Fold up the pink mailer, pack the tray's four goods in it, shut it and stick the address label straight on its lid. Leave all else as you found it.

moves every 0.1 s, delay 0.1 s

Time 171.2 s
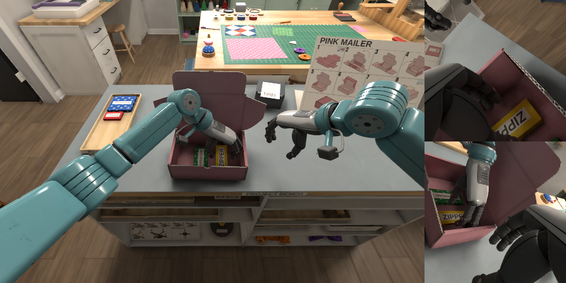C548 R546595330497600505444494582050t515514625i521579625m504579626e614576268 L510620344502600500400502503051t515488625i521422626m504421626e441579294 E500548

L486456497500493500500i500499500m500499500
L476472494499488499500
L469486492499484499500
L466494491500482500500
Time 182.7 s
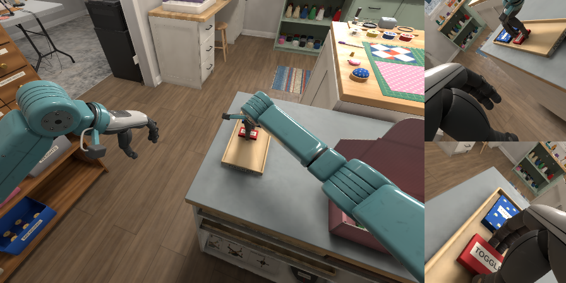C548 R537628377501600501532499595041t515515625i521571625m504572626e569581291 L456595332503600504442505419049t515485625i521421626m504421625e392582269 E500548

Rt501512499i500493499m500495499
hold
hold
hold
R500493500
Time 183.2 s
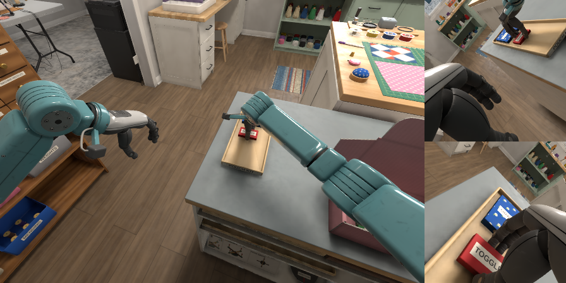C548 R537628377501600501532499595040t515516625i521571625m504571626e569581291 L456595332503600504442505419049t515485625i521421626m504421625e392581269 E500548

R500482500
R500466499501499500500
R501456496500497500500
R502459486500492500500
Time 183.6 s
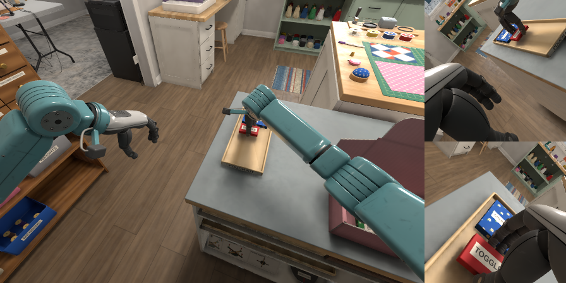C548 R537620377501600502531498595040t515516625i521571625m504571626e570580292 L456595332503600504442505419049t515485625i521421626m504421625e392581269 E500548

R505470475500486500500e532500492
R506480468500482500500e537505487
R506486466500481500500e536506484
R506491466500482500500e533505483
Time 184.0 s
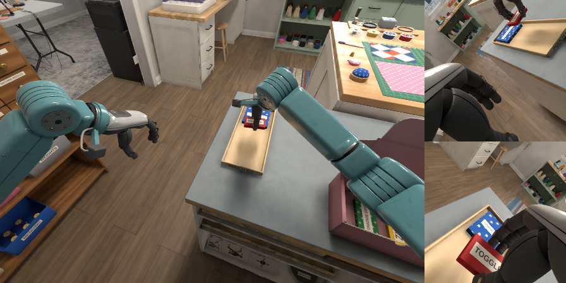C548 R538606368500600503514497599040t516516625i521571625m504571626e582579289 L456595332503600504442505419049t515485625i521421626m504421625e392582269 E500548

R506492467500482500500
R506493467500481501500
R506494467500481501500
R505494467500481500500
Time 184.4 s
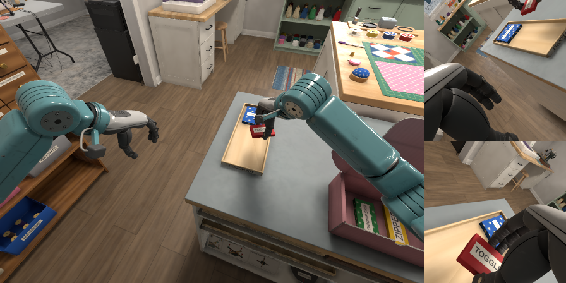C548 R541602354499600504487496599040t516516625i521571625m504571626e595581281 L456595332503600504442505419049t515485625i521421626m504421625e392581269 E500548

R505493467499482500500
R506493467499482500500
R506492467500481501500
R506493467500481501500
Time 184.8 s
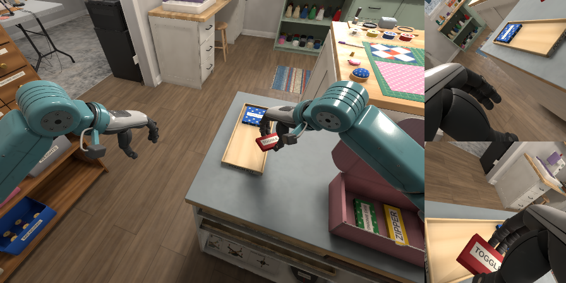C548 R543599339499600504461496592040t516516625i521571625m504571626e607579273 L456595332503600504442505419049t515485625i521421626m504421625e392581269 E500548

R506493468500482500500
R506492468500482500500
R505493469500483501500
R503496481499489501500
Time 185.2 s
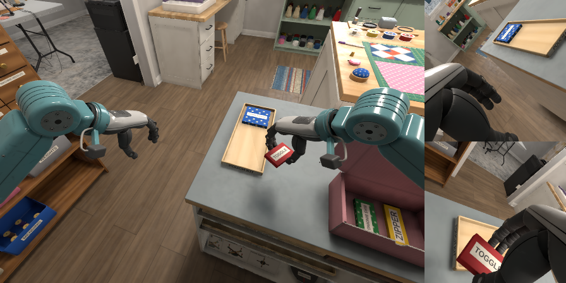C548 R546596325497600505437495578040t516516625i521571625m504571626e617575265 L456595332503600504442505419049t515485625i521421626m504421625e392581269 E500548

R501499494499496500500
R500500500
hold
hold
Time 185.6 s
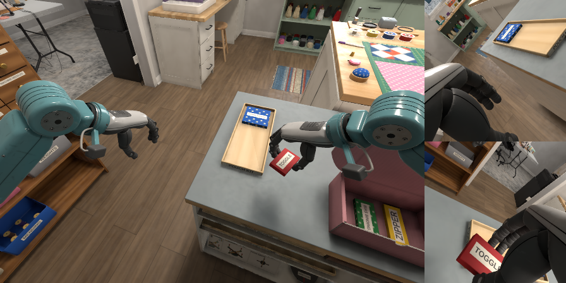C548 R546595320497600504430495571040t516516625i521571625m504571626e620573262 L456595332503600504442505419049t515485625i521421626m504421625e392581269 E500548

B500499494
B500497483
B499494470
B499492459
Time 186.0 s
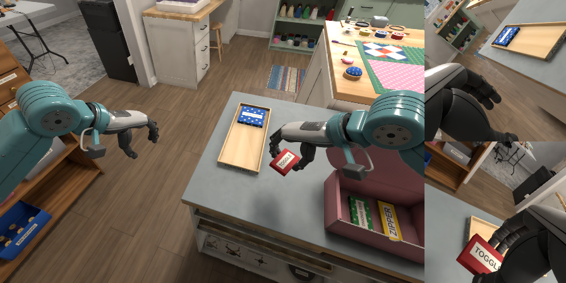C548 R546595320497600504430495571040t516516625i521571625m504571626e619573263 L456595332503600504442505419049t515485625i521421626m504421625e391581268 E500548

B499490449
B499489440
B499488434
B499487429
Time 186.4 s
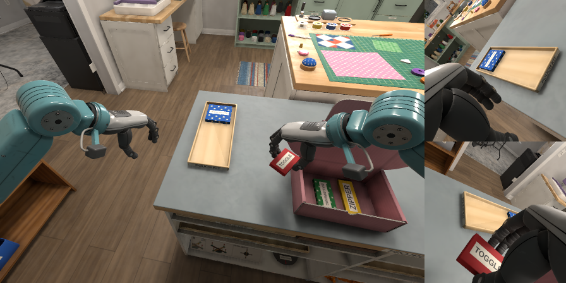C548 R546595320497600504430495571040t516516625i521571625m504571626e618573265 L456595332503600504442505419049t515485625i521421626m504421625e390581266 E500548

B499486426
B499486426
B499486427
B499487430
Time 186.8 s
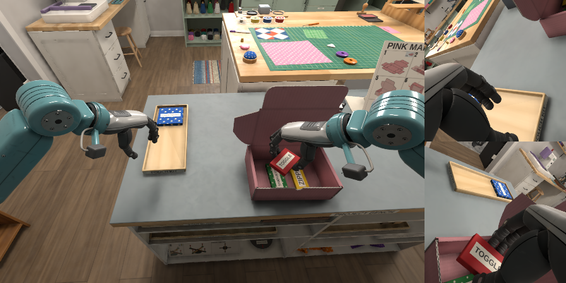C548 R546595320496600504430495571040t516516625i521571625m504571626e617573265 L456595332503600504442504419049t515485625i521421626m504421625e389581266 E500548

B499488436
B499489444
B499491452
B499493462
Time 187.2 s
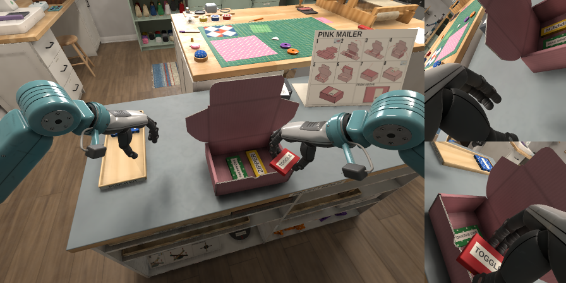C548 R546595320496600504430495571040t516516625i521571625m504571626e618573264 L456595332502600504442504419049t515485625i521421626m504421625e390581267 E500548

B499495474
B500497486
hold
hold
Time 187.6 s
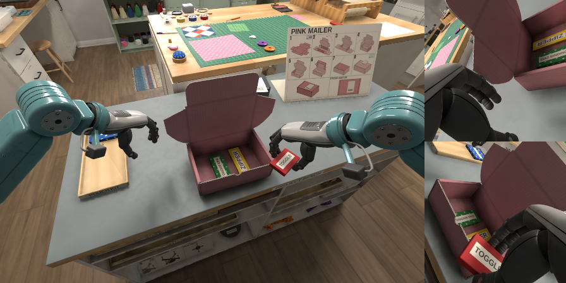C548 R546595320496600504430495571040t516516625i521571625m504571626e619573262 L456595332502600504442505419049t515485625i521421626m504421625e391581269 E500548

hold
hold
hold
L485502513500493500500t500502500i500498500m500498500
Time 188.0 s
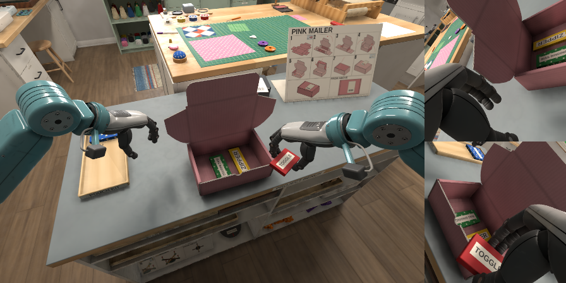C548 R546595320496600504430495571040t516516625i521571625m504571626e619573262 L456595332503600504442505419049t515485625i521421626m504421625e392581269 E500548

L470504525499485500500t500508500i500492500m500492500
L463505531499482500500t500513500i500487500m500487500
L463505531500482500500t500517500i500484500m500484500
L463505531500482500500t500517499i500484500m500483500
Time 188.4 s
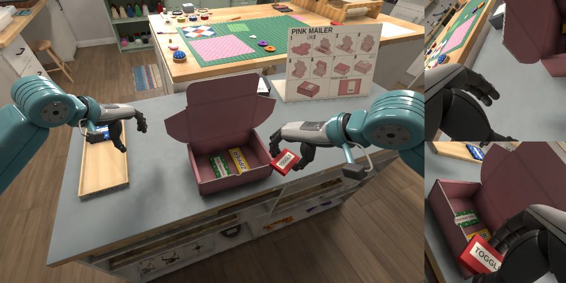C548 R546595320496600504430495571040t516516625i521571625m504571626e620573262 L444597342502600503459504409069t515495625i521411626m504411626e391580269 E500548

L463505531500482501500t500514498i500489499m500486500
L464505531500483501500i500492498
L464505530499483500500t500504499i500496499
L464505530499482500500
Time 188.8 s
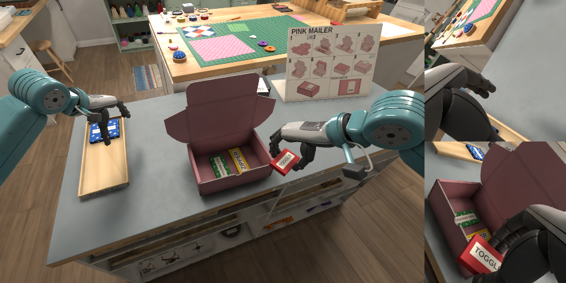C548 R546595320497600504430495571040t516516625i521571625m504571626e620573262 L428599355501600502484503401096t515511623i521396624m504394626e391579271 E500548

L464505530500482501500
L464505531500482501500
L465505531500482500500
L465507531500483501500
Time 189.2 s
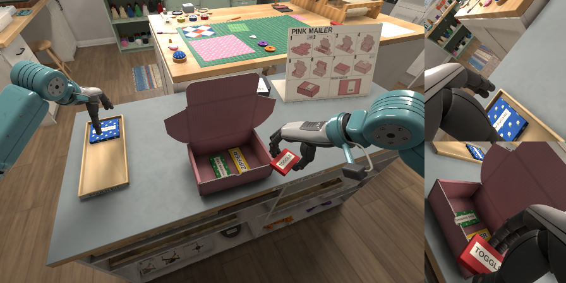C548 R546595320497600504430495571040t516516625i521571625m504571626e620573262 L413601368501600501511501401096t515512623i521394624m504394626e395577276 E500548

L466511529500484501500
L474523522500487501500
L484533514501492501500
L493525507501496501500
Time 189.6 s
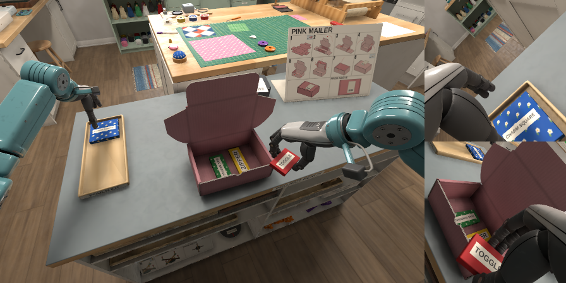C548 R546595320497600504430495571040t516516625i521571625m504571626e620573262 L400609379500600500532500405096t515512623i521394624m504394626e401573284 E500548

L498510502
hold
hold
hold
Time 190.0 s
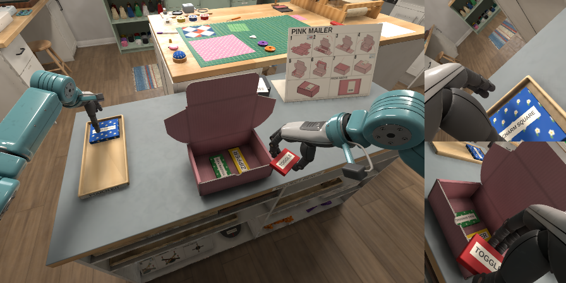C548 R546595320496600504430495571040t516516625i521571625m504571626e620573262 L399613380500600501534501406096t515512623i521394624m504394626e403575284 E500548

hold
hold
L499499500
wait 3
Lt500501500i500498500
Lt500507497i500492496m500495497
Lt498514493i500485492m500488493
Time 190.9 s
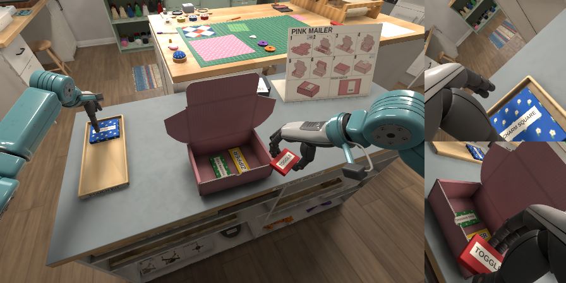C548 R546595320496600504430495571040t516516625i521571625m504571626e620573262 L399613380500600501534501406096t515513623i521394624m504394626e402574284 E500548

Lt500519488i500480486m500482488
Lt500517487i500481486m500482487
Lt502511490i500489489m500487490
Lm500493494
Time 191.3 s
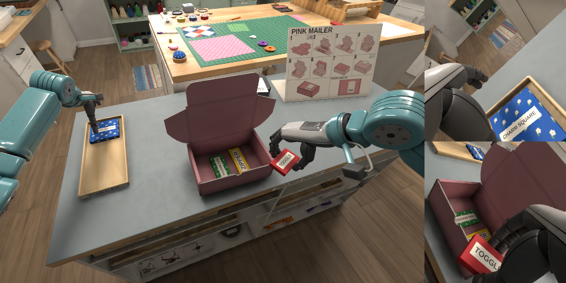C548 R546595320496600504430495571040t516516625i521571625m504571626e620573262 L399613380500600501534501406096t515534610i521373611m504374612e402574284 E500548

Lt498502498
Lt499500499
L500504500t500495505i500507506m500507506
L500511500t501489509i500512510m500512510
L500519500498500499500t500489509i500513510m500512510
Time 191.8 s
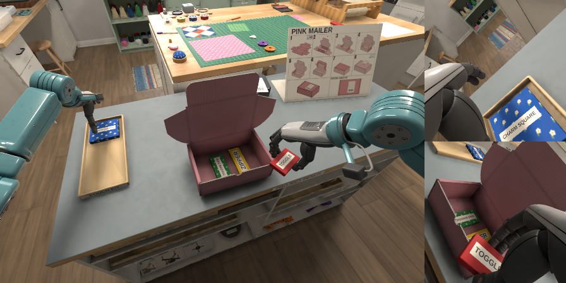C548 R546595320496600504430495571040t516516625i521571625m504571626e620573262 L399614380500600501534501406096t515535608i521372609m504371610e402575284 E500548

L501524500494499498500t500490507i500513509m500513509
L502522500494500498500t500493504i500507504m500506504
L502517500497500499500t500495502i500505503m500506503
L501510500t500496501
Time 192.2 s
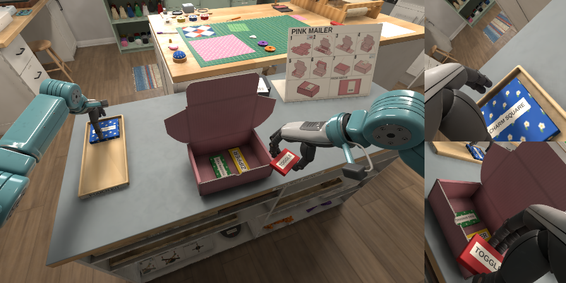C548 R546595320497600504430495571040t516516625i521571625m504571626e619573262 L399622380502600495534495406096t515522618i521387620m504386622e406575286 E500548

Lt500497502m500502501
L500501499t500502499i500504502m500503501
L501500498t500505497i500501500m500501500
L501500495t500499500
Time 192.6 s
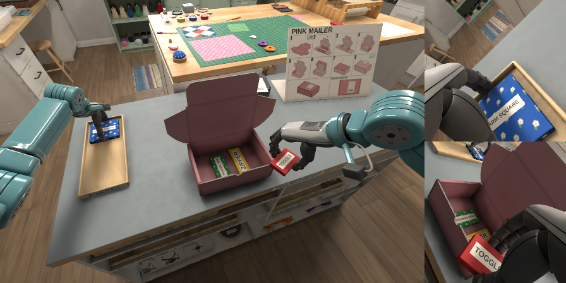C548 R546595320496600504430495571040t516516625i521571625m504571626e620573262 L400625380502600494534494406096t515519620i521390622m504389623e407575287 E500548

L502500493t500496502m500499500
L503500492
L503500492t501498501
L502501493t500499500
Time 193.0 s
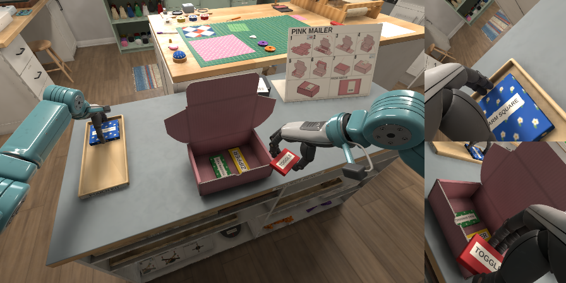C548 R546595320496600504430495571040t516516625i521571625m504571626e620573262 L401625377502600495534494406096t515517620i521390622m504389623e405578284 E500548

hold
L500499500501500500500
L498497503505500502500t500501500
L497496503506500502500
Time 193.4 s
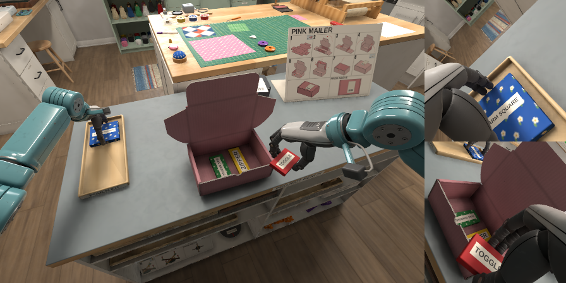C548 R546595320496600504430495571040t516516625i521571625m504571626e620573262 L401625375502600495534495406096t515516620i521390622m504389623e404579282 E500548

hold
hold
hold
L499504501500499500500
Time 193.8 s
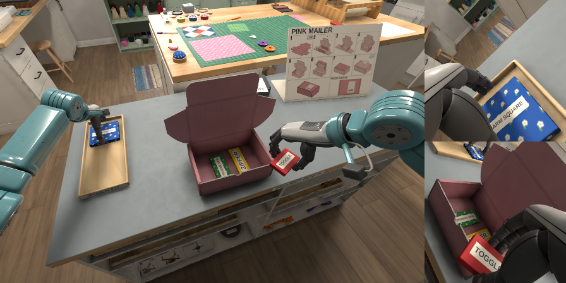C548 R546595320496600504430495571040t516516625i521571625m504571626e620573262 L400624376500600501534501406096t515517620i521390622m504389623e402580281 E500548

L499507501500498500500
L500510501500498500500
L500510500
L500506500
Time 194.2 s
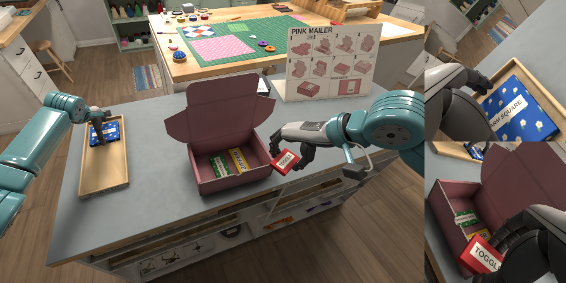C548 R546595320497600504430495571040t516516625i521571625m504571626e620573262 L400626377500600501536500407096t515517620i521390622m504389623e403580281 E500548

hold
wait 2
Lt500495502i500504502m500506502
hold
Lt500496502i500503502
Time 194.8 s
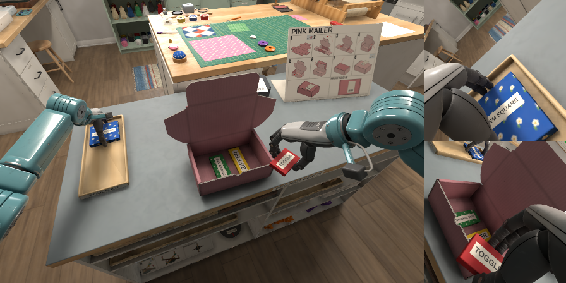C548 R546595320496600504430495571040t516516625i521571625m504571626e620573262 L400628377500600501536501407096t515516621i521391622m504390623e404581281 E500548

Li500503502m500504501
Lt500498501m500506500
Lt500497501i500505501
Lt499500500i500501500m500500501
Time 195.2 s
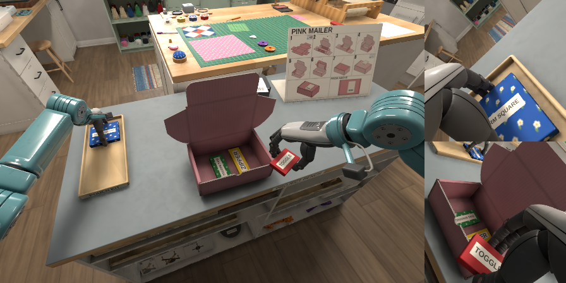C548 R546595320496600504430495571040t516516625i521571625m504571626e620573262 L400628377500600501536501407096t515512623i521394624m504397625e404581281 E500548

Lt500495501i500501500m500500501
Lt500489503i500502501m500502501
Rt502512498i499493498 Lt500488503i500503501m500503500
Lt500488503i500506501m500507499
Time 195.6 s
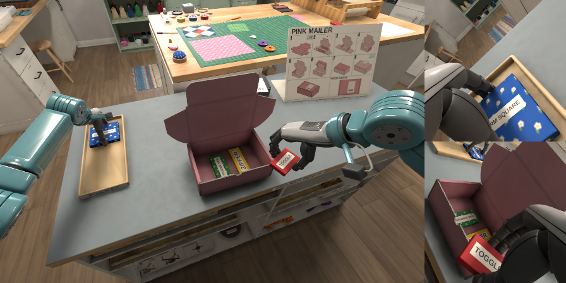C548 R546595320496600504430495571040t516516625i521571625m504571626e620573262 L400628377500600501536501407096t515512623i521396625m504398626e404581281 E500548

Lt500486504i500509503m500508500
Lm500507500
Li500507502
hold
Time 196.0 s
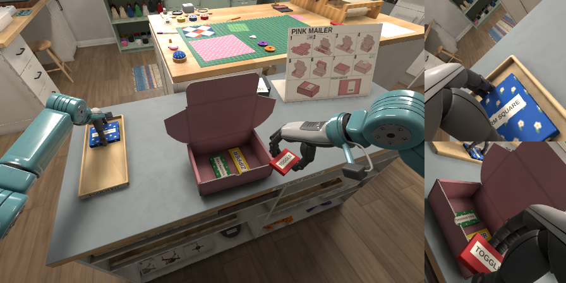C548 R546595320496600504430495571040t517516625i521571625m504571626e619573262 L400628377500600500536500407096t515512623i521398625m504399625e404581281 E500548

Rt499512498m501496499
hold
L500496500
L500487500
L501472500
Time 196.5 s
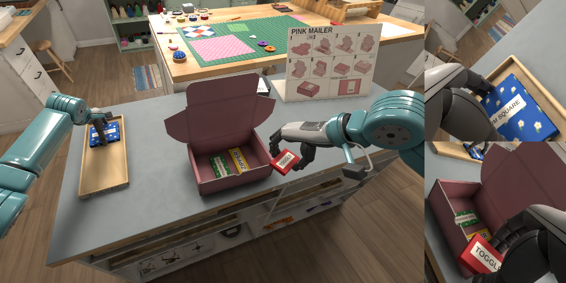C548 R546595320496600504430495571040t516516624i521571625m505571626e620573262 L400627377500600500536500407096t515511623i521398625m504399625e404581281 E500548

L503458498501502500500e488488500
L510455491501506500500
L521464481500512500500
L530477474500517500500
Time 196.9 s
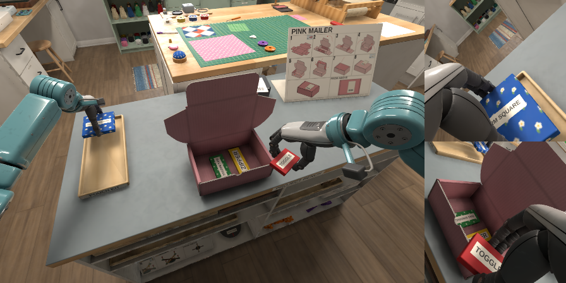C548 R546595320496600504430495571040t516516624i521571625m505571626e620573262 L402612375500600502533502406096t515511623i521398625m504399625e399577280 E500548

L533485472501520500500
L533490471500520500500
L533493470500520499500
L534493471500520499500
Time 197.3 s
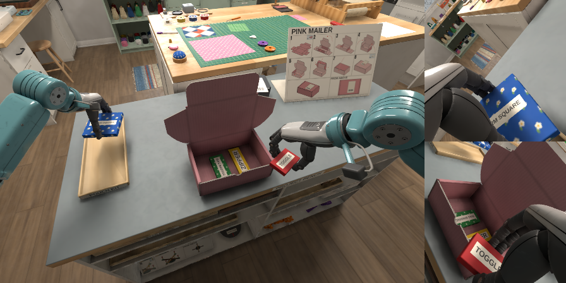C548 R546595320496600504430495571040t516516624i521571625m505571626e620573262 L415604364500600503507503400096t515511623i521398625m504399625e393579273 E500548

L533493471500519499500
L534493471500519499500t500487503i500506501
L534493471500520500500
L534493471500520500500
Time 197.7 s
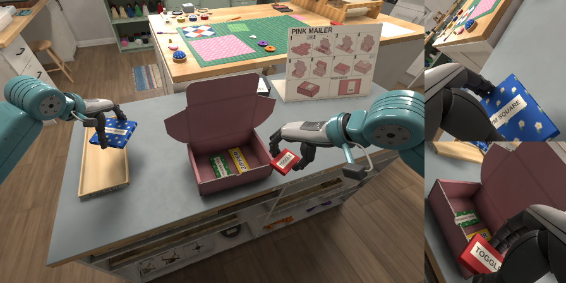C548 R546595320496600504430495571040t516516624i521571625m505571626e620573262 L429601351501600503479504402096t515511623i521398625m504399625e389580267 E500548

L533493471500520499500
L533493471500519499500
L533492472500519499500
L534492472500520499500
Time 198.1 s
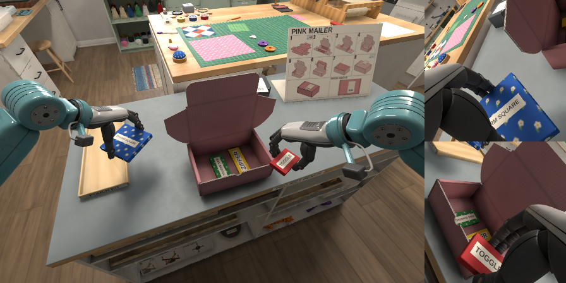C548 R546595320496600504430495571040t516516624i521571625m505571626e620573262 L443598338502600504451504413096t515511623i521398625m504399625e388580265 E500548

L533492472501520499500
L525494478500515500500
L512497489500507500500
hold
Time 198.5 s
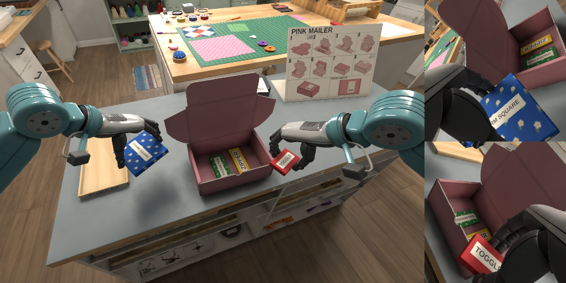C548 R546595320497600504430495571040t516516624i521571625m505571626e620573262 L456595327503600504430505429096t515511623i521398625m504399625e389581267 E500548

L500500500
hold
B500497503
B500487511
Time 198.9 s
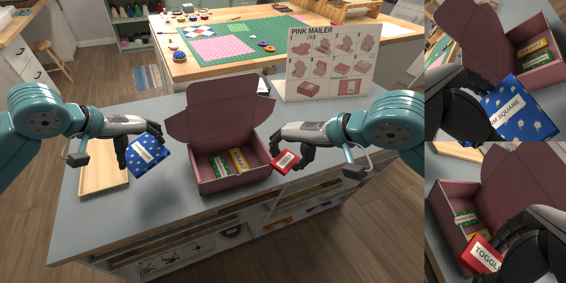C548 R546595320497600504430495571040t516516624i521571625m505571626e620573262 L457595326504600504429505430096t515511623i521398625m504399625e389581267 E500548

B500474522
B500461533
B501451542
B502444548
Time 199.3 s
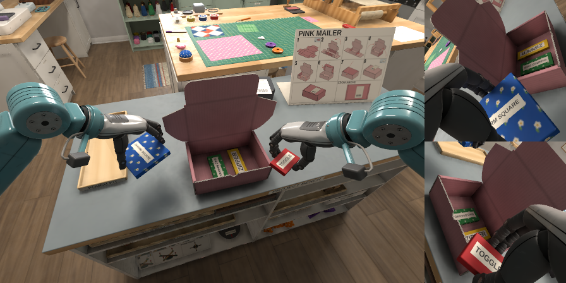C548 R546595320497600504430495571040t516516624i521571625m505571626e618573260 L457595327504600504429506430096t515511623i521398625m504399625e388581269 E500548

B502440551
B501440551
B501444548
B501450543
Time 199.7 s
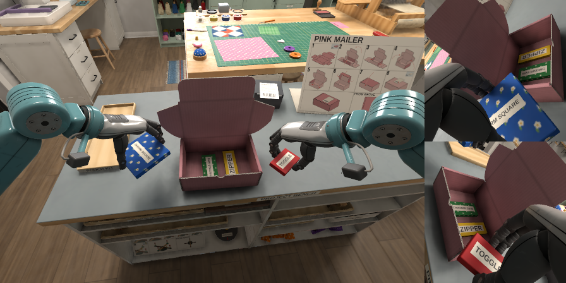C548 R546595320496600504430495571040t516516624i521571625m505571626e617573260 L457595327504600504429506430096t515511623i521398625m504399625e387581269 E500548

B501459535
B501471525
B500485514
hold
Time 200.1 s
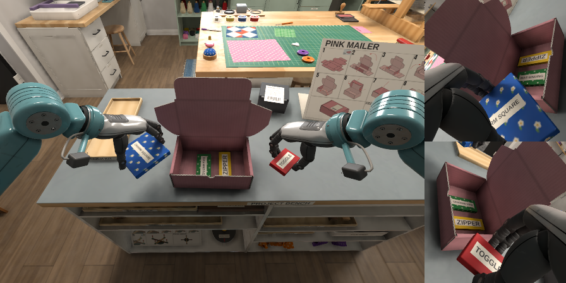C548 R546595320496600504430495571040t516516624i521571625m505571626e618573261 L457595326504600504429505430096t515511623i521398625m504399625e388581267 E500548

hold
hold
hold
hold
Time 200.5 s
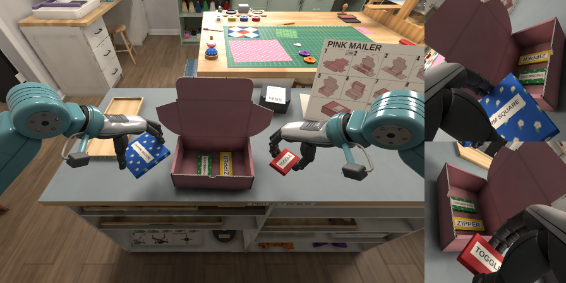C548 R546595320497600504430495571040t516516624i521571625m505571626e620573262 L457595327504600504429505430096t515511623i521398625m504399625e389581266 E500548

hold
L515502504500508500500
L530504508500515501500t500489503i500505502m500507501
L537504511500518501500
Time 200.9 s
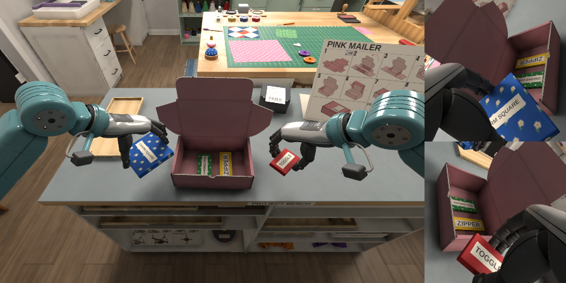C548 R546595320497600504430495571040t516516624i521571625m505571626e620574262 L461595328504600504424505435096t515511623i521398625m504399625e391581268 E500548

L537504511500518501500
L536504510499519501500
L536505509499519501500
L536505510500518501500
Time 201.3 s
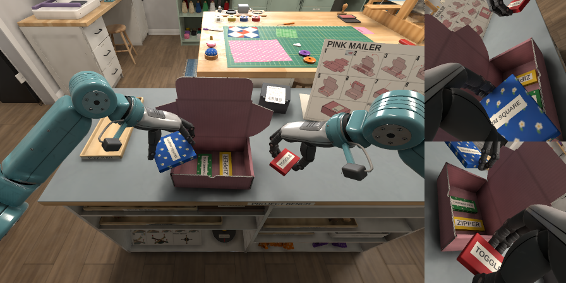C548 R546595320497600504430495571040t516516624i521571625m505571626e620573262 L477597332503600501409503459096t515512623i521398625m504399625e403582280 E500548

L536505510500518500500
L536504510500518500500
L536505510500518501500
L535511509500518501500
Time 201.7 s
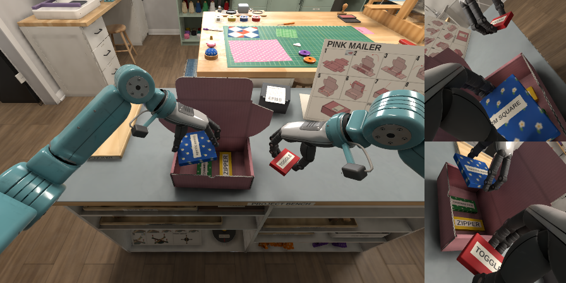C548 R546595320497600504430495571040t516516624i521571625m505571626e620573262 L492599336502600500401502485096t515512623i521398625m504399625e417579289 E500548

L531518508500516500500
L520529506500510500500
L510538503501505500500
L503542501
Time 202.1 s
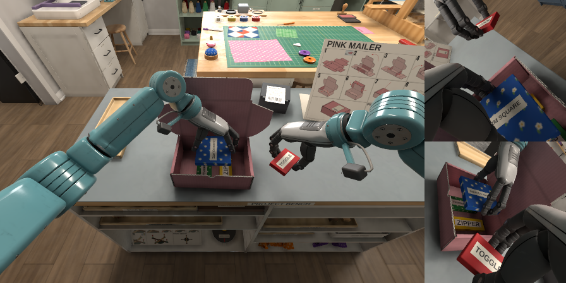C548 R546595320497600504430495571040t516516624i521571625m505571626e619573262 L503609339501600499400501504096t515512623i521398625m504399625e431578294 E500548

L500539500
L499529500
L500519500
L500509500
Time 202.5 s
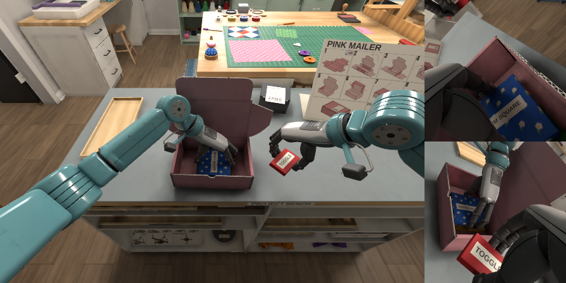C548 R546595320497600504430495571040t516516624i521571625m505571626e620573262 L504624339501600500400501505096t515512623i521398625m504399625e433583291 E500548

hold
Ri500494499m499496498
hold
Lt501491503i500504501m500505501
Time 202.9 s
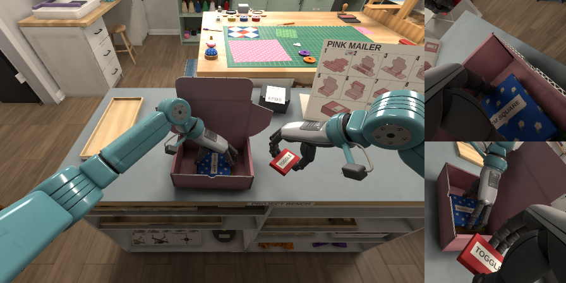C548 R546595320496600504430495571040t516516624i521571625m504571625e620573262 L504625339501600500400501505096t515512623i521398625m504399626e433584290 E500548

Lt500497501i500501500m500502500
Lt500501500i500499500m500499500
Lm500498500
Lt500501500i500497499m500497500
